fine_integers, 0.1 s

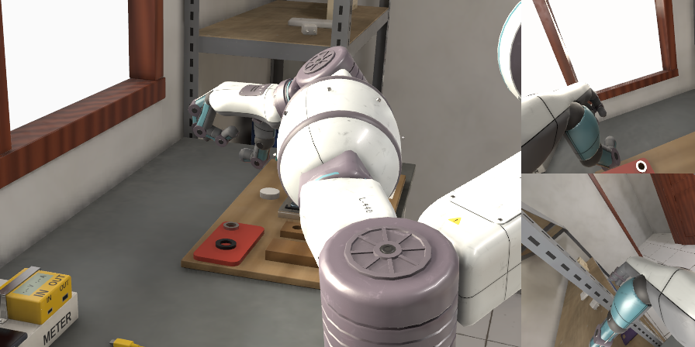R 467 -582 415, 65 -65 -39, -73 -68 -10, 119, tips 21 -14 152, 30 130 154, 6 130 155. L 652 -15 179, 31 -39 -86, -91 14 -39, 30, tips 24 -23 135, 25 -92 136, 8 -54 93. Camera 486 1124 535, 9 -94 -32, -99 -11 4
46672,-58210,41455,21248,-10116,14660,11900,2138,-1358,15192,2994,12957,15361,577,13025,15452,65189,-1526,17898,18866,-23735,8189,2964,2410,-2298,13508,2467,-9186,13585,810,-5418,9318

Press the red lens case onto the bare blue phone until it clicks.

46670,-58202,41482,21244,-10112,14663,11900,2124,-1353,15192,2996,12954,15362,572,13023,15453,64874,-847,14979,16095,-26397,7977,2335,2410,-2798,13508,2467,-8786,13486,809,-5416,9305
